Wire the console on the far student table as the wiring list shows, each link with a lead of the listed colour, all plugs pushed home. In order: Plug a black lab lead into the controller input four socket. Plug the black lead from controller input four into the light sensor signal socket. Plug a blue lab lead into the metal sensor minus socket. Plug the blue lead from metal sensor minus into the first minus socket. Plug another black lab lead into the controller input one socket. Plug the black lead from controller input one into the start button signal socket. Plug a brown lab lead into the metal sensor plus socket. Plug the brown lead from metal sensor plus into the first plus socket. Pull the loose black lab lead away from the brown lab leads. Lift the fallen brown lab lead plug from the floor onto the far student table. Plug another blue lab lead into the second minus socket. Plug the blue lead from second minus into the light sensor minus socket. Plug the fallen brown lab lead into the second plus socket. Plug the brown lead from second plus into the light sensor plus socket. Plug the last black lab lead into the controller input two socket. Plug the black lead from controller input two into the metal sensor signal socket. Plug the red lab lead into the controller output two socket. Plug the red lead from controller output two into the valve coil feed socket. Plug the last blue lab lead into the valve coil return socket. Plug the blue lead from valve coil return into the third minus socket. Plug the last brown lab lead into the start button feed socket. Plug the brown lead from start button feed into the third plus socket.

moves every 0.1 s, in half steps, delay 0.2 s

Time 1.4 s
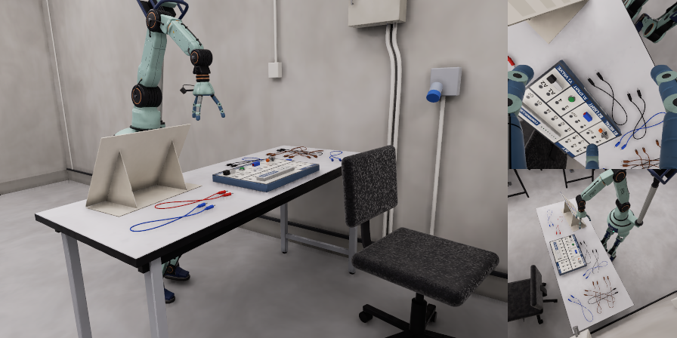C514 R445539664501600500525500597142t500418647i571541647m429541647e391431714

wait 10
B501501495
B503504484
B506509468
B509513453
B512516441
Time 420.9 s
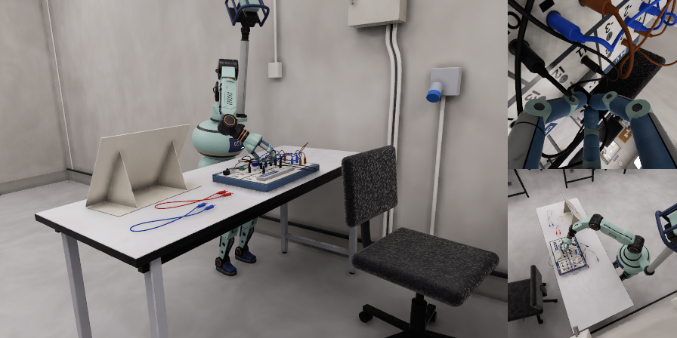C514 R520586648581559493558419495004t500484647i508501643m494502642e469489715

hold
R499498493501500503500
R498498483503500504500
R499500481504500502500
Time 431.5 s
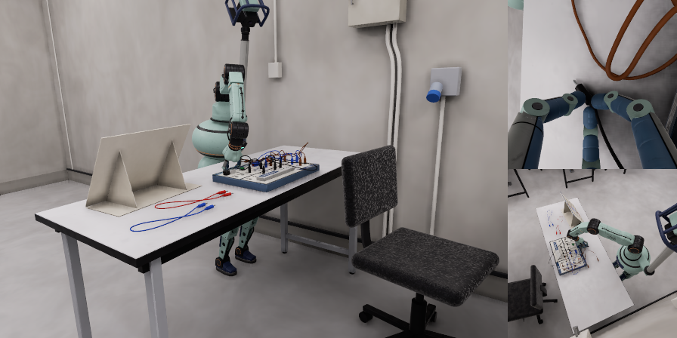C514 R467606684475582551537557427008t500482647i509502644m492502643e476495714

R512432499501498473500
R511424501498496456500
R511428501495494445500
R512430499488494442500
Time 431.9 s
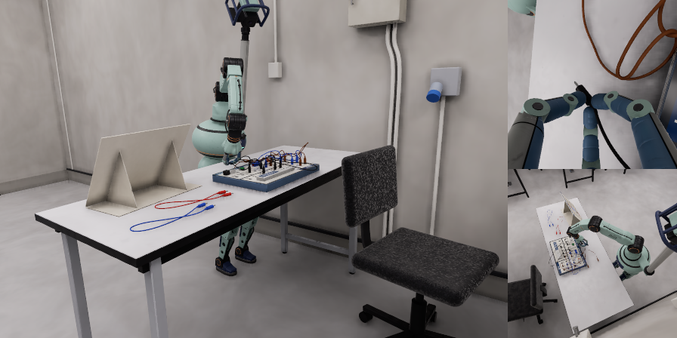C514 R468596684482585550543553427008t500482647i509502644m492502643e474485717

R516430499483492442500
R525434500479490441500
R536440501475488444500
R548450498472484447500
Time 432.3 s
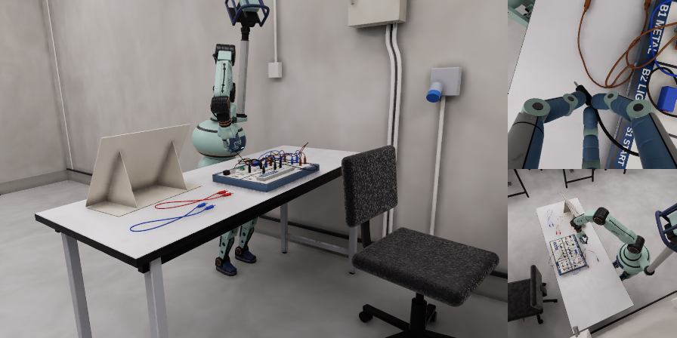C514 R472581684516589542564523426008t500482647i509502644m492502643e465469724

R559460499468482449500
R571474499466482453500
R576486497463482454500
R583496496460482456500
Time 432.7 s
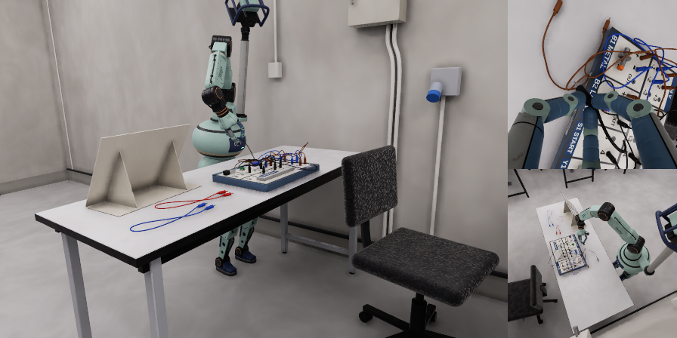C514 R483569683547584527573481434008t500482647i509502644m492502643e462459730

R585500497457482462500
R589504499454484467500
R589510499452486470500
R584520499452486475500
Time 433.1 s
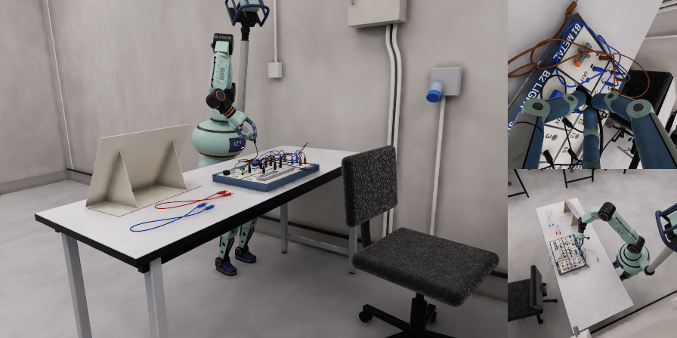C514 R498567682566574514570446453008t500482647i509502644m492502643e464457732

R577534500455488483500
R556556500469494490500
R534574500484498496500
R515572501
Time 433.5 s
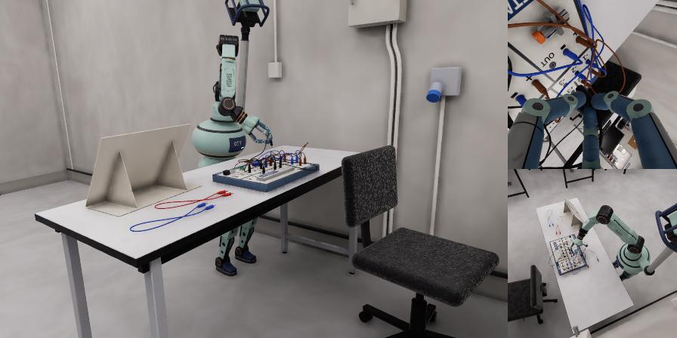C514 R519571681579561496560421488008t500482647i509502644m492502643e471460731

R504556502498500499500
R499532502
hold
hold
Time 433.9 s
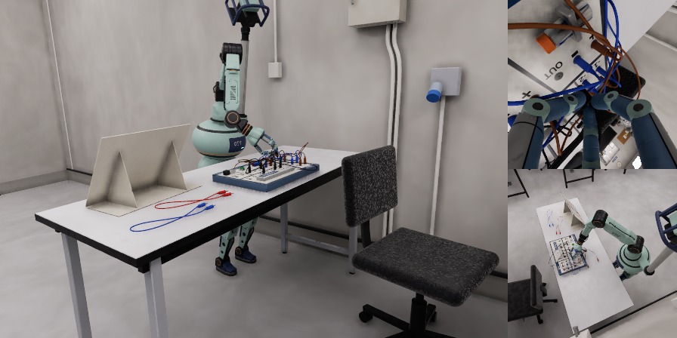C514 R524583681581559493558419495008t500482647i509502644m492502643e474470724

hold
hold
hold
hold
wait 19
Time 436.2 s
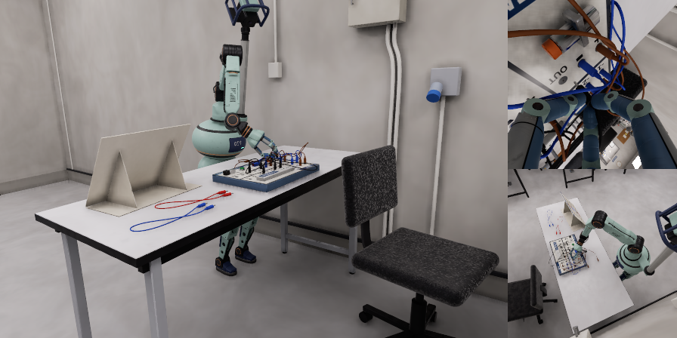C514 R524586681581559493558419495008t500482647i509502644m492502643e474471724

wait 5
R501502498499500506500
R502504496500500513500
R502502496500500518500
R502502496500500518500
R501504498498498517500
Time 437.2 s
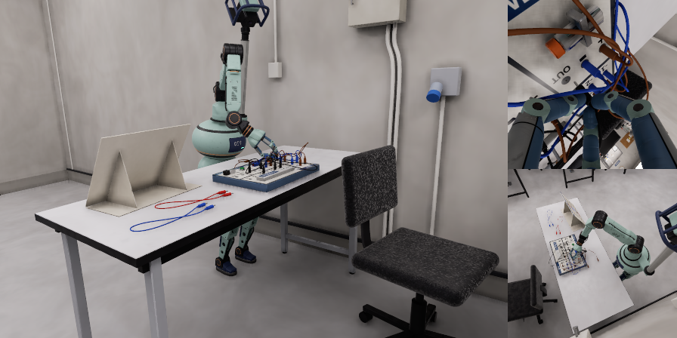C514 R524586680577564492563423495008t500482647i509502644m492502643e475470724

R500504496498500517500
R501504498499500511500
R502504501
R500506500
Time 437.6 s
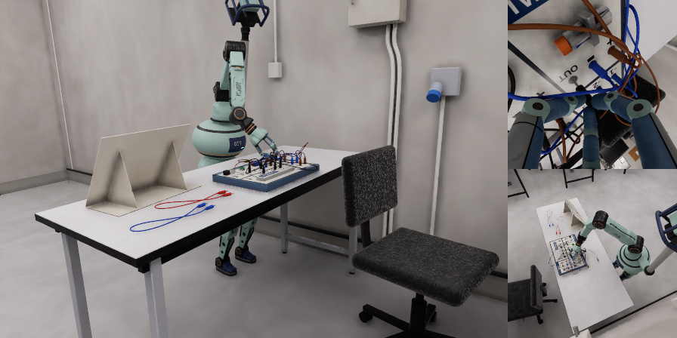C514 R524587680569572492572431496008t500482647i509502644m492502643e478467727

R498508499
R500508500
R500506500
hold
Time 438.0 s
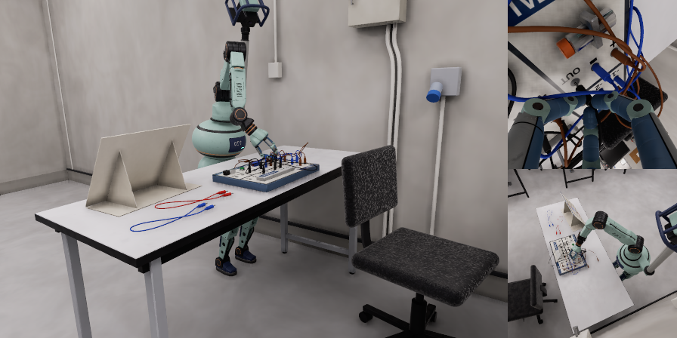C514 R524589680568573492573431496008t500483647i509502644m492502643e478468727

hold
hold
R501506498
R501510498
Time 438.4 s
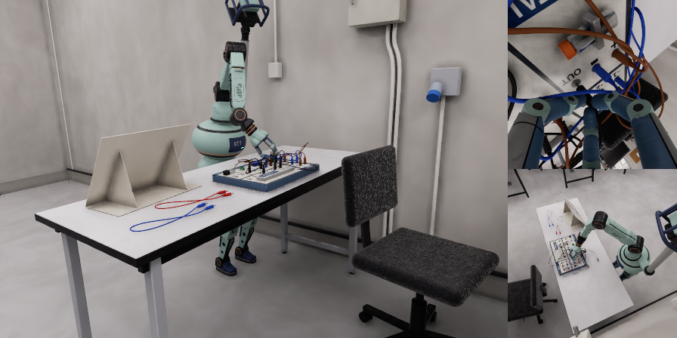C514 R524589680568573492573431496008t500483647i509502644m492503643e478468727

R500512500
R500516500
R498516499
R497518501m510497495
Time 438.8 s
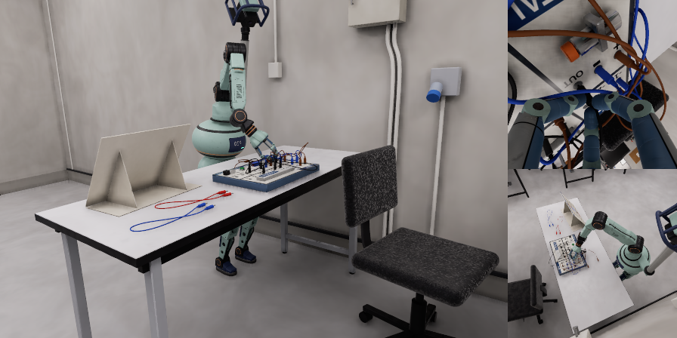C514 R524591680568573492573431496008t500483647i509503644m491504644e478469726

R500520500i490495495
R500520500m510495494
R500522500i491492494
R503524499
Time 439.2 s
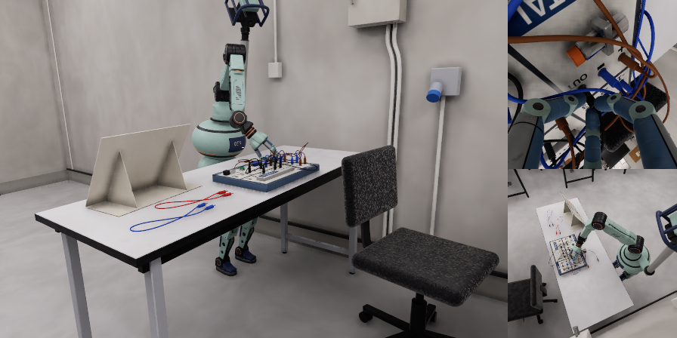C514 R523592680569572492572431496010t500483647i508507644m491506644e478471725

hold
hold
R502506501i506501503m493503504
R502496501i508502504m491503504
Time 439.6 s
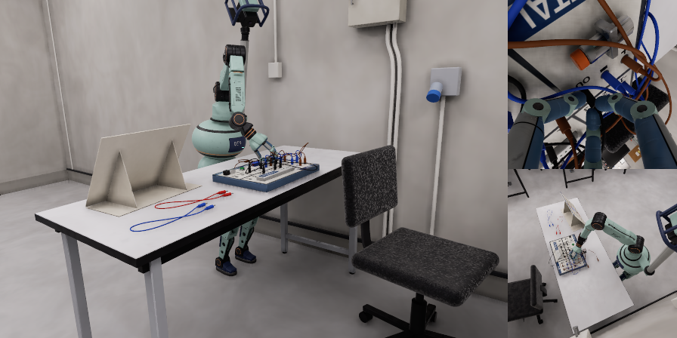C514 R523594680569572492572431496010t500483647i509507643m492506643e478472724

R503492499i509502504m490504504
R503490499i507502503m494502502
R502490501m499500500
R500492500m502499499
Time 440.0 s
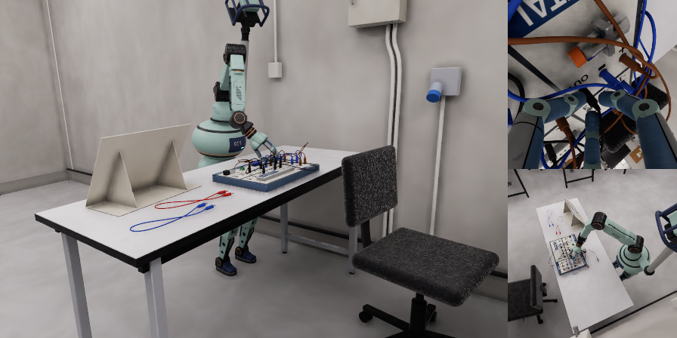C514 R523592680568573492573431496020t500483647i516508647m484509647e478471725

R496488500
R489480499i500501500m502500500
R479470500i499500499
R473462504503502499500i497499499
